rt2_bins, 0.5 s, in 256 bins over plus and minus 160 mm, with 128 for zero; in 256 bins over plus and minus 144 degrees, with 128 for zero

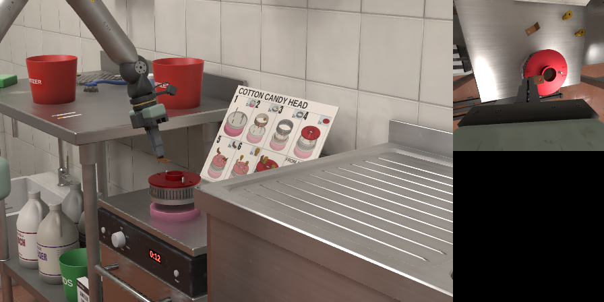R 531 -84 149, 14 -25 -96, 1 -97 25, 2. Base. Camera -477 -1713 661, 58 77 -26, 80 -60 -1

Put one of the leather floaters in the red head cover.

0 128 128 104 128 128 129 255 128 128 128
